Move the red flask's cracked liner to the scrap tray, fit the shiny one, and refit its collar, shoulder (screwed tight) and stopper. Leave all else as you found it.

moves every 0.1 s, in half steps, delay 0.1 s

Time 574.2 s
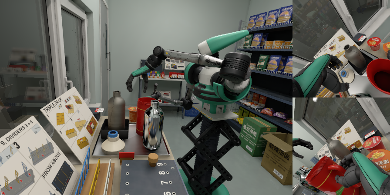C516 R504588514510512401401500490027t515526625i521567625m504568625r487568622l473570609e596609600 L491551464499600500599501487057t515489625i521417625m504417625r487417622l472415610e588512412

L587504445e586532456
L575514453499504497500
L549530470
L525536485499502497500
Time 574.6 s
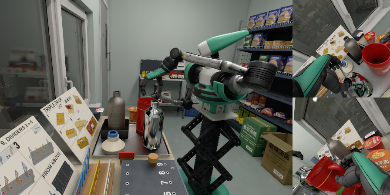C516 R504588513510512401401500490027t515526625i521567625m504568625r487568622l473570609e596609600 L511552451499600500599501485057t515489625i521417625m504417625r487417622l472415610e606518403

L507522494
hold
hold
hold
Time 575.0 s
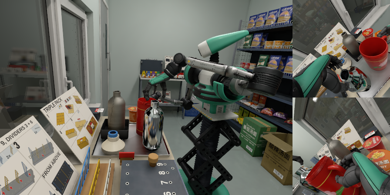C516 R504588514510512401401500490027t515526625i521567625m504568625r487568622l473570609e596609600 L514557449500600500599500484057t515489625i521417625m504417625r487417622l472415610e610521401

L505516498
L505534498t500498499i500503500m500503500r500503500l501502500
L505538498t500492499i500509500m500508500r500508500l501507500
L502530501t500488500i500512501m500512500r500512500l500511500
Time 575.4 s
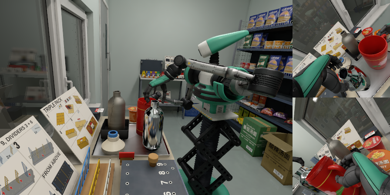C516 R504588514510512401401500490027t515526625i521567625m504568625r487568622l473570609e596609600 L514561449500600500599500484056t515489625i521418625m504418625r487417622l472415610e610523401

L500518500t500488500i500512500m500512500r500512500l500510500
Lt500490500i500498500m500505500r500506500l500509500
Lt500495499i500504499r500505500l500504500
Lt502478494i500514497m501506498l500504500
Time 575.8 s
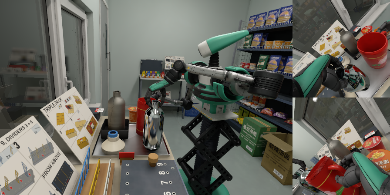C516 R504588514510512401401500490027t515526625i521567625m504568625r487568622l473570609e596609600 L514565449500600500599500484036t515479625i521427626m503428626r487431622l473428610e611524400

Lt503466487i499524494m501512496
Lt503466487m501512496
Lt503465486i499525493m501515495r500502500l500502500
Lt503464486i499526492
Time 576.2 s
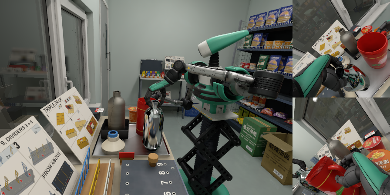C516 R504588514510512401401500490027t515526625i521567625m504568625r487568622l473570609e596609600 L514565449500600500599500484033t516475624i522427626m504427626r487434622l472432610e611524400

Lt504464485i499527492
Lt504463485m500516495
Lt504462483
L500492500t504461483i498528491
L500480500
L500460500
L502440501t504464485i497526492
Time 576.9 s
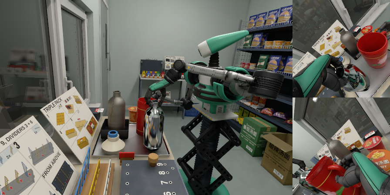C516 R504588513510512401401500490027t515526625i521567625m504568625r487568622l473570609e596609600 L514564449500600500599500484033t516475624i523427626m503428626r487435622l472433610e611524400

L501418503t503467487i497524493m501514495e497470507
L501406503t503469488i498523493
L499402502t502470490i500523494m502513496
L499404502t502471490i500522494
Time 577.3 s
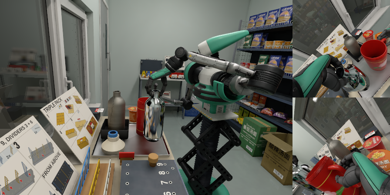C516 R504588513510512401401500490027t515526625i521567625m504568625r487568622l473570609e596609600 L514551449500600500599500484033t516476624i520427626m503428626r487435622l472433610e610519402

L500402504
L499404511t502471490i499521494m501512496e484456521
L499410517
L495416524t502468488i498522493m500513495
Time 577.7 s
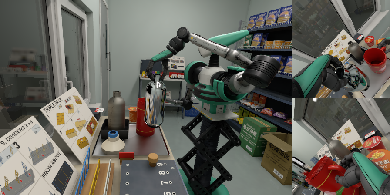C516 R504588513510512401401500490027t515526625i521567625m504568625r487568622l473570609e596609600 L514528450500600500599500484033t516476624i522428626m504428626r487435622l472433610e606511405

L493424534t502466487i498523493
L491430544m501514495
L488438554t503465486i499524493e472456538
L489444563t503464486m501514495e471454544
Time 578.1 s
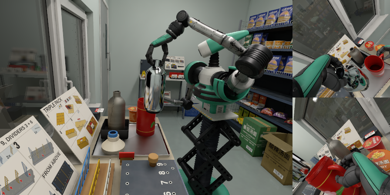C516 R504588513510512401401500490027t515526625i521567625m504568625r487568622l473570609e596609600 L513512456500600500599500484033t516476624i521428626m503428626r487435622l472433610e600503412

L487448571e469456547
L485452575e468462551
L484462577e468466551
L484484577t503466487e472474546
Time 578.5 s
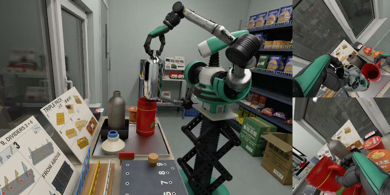C516 R504588513510512401401500490027t515526625i521567625m504568625r487568622l473570609e596609600 L510503469500600500599500484033t516476624i522428626m504428626r487435622l472433610e593493422

L485514570
L488536559
L492530547
L496510533
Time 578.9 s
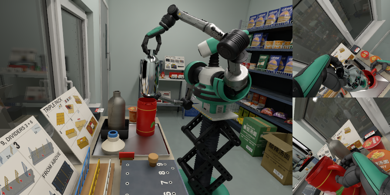C516 R504588514510512401401500490027t515526625i521567625m504568625r487568622l473570609e596609600 L506503486500600500599500484033t516476624i521428626m503428626r487435622l472433610e588490429

L497498521
L500496509
L501496503
hold
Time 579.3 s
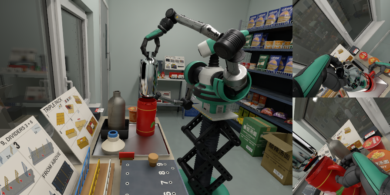C516 R504588514510512401401500490027t515526625i521567625m504568625r487568622l473570609e596609600 L505505491500600500599500484033t516476624i521428626m503428626r487435622l472433610e585489432

hold
hold
L500506500
L500516500
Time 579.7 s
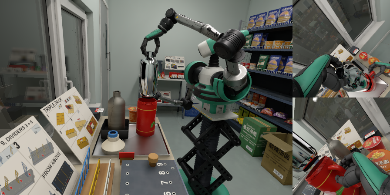C516 R504588513510512401401500490027t515526625i521567625m504568625r487568622l473570609e596609600 L505505491500600500599500484033t516476624i521428626m503428626r487435622l472433610e585489432

L498524499
L500526500e504504491
L502532501e506506487
L504538502e504510486
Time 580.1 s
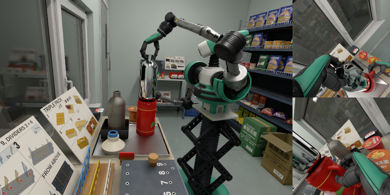C516 R504588513510512401401500490027t515526625i521567625m504568625r487568622l473570609e596609600 L505510491500600500599500484033t516476624i521428626m503428626r487435622l472433610e586491430

L502548501e501516483
L501558498e501516483
L500572500e501520478
L502586501e499524478
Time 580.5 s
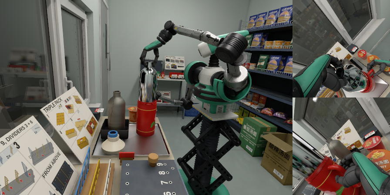C516 R504588514510512401401500490027t515526625i521567625m504568625r487568622l473570609e596609600 L505519491500600500599500484033t516476624i521428626m503428626r487435622l472433610e586494427

L502594501e497526479
L503594499e496526480
L503594499e494524484
L502592501e492524488
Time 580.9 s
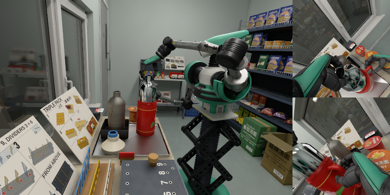C516 R504588514510512401401500490027t515526625i521567625m504568625r487568622l473570609e596609600 L505539491500600500599500484033t516476624i521428626m503428626r487435622l472433610e585499422

L502580501e491522491
L502566501e492518494
L502546501e494512495
L502534501t501474492i499518496m501511497e495508497
